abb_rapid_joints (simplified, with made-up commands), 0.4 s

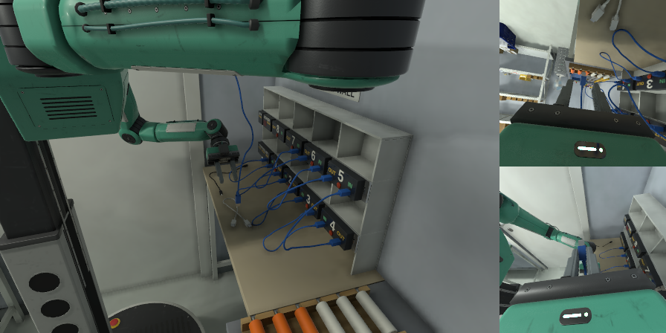R joints 90 48 -88 129 115 -29 -27, 422 14 544, -5 90 -42, 100 6 0, 15. L joints 5 30 -32 111 75 -66 119, 411 49 186, -3 -82 -57, 100 -3 0, 38. Torso joints 862. Base. Camera 190 -742 605, 32 85 -42, 94 -35 1
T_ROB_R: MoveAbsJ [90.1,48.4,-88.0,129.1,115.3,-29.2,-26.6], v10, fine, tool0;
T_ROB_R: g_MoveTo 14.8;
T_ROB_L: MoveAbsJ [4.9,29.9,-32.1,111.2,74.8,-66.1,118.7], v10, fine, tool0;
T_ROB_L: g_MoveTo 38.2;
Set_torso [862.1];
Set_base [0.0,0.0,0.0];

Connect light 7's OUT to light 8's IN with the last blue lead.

T_ROB_R: MoveAbsJ [90.1,48.4,-88.1,129.1,115.3,-29.2,-26.6], v10, fine, tool0;
T_ROB_R: g_MoveTo 0.0;
T_ROB_L: MoveAbsJ [6.4,25.2,-35.7,110.1,69.4,-65.3,122.0], v150, fine, tool0;
Set_base [0.1,0.0,0.0];
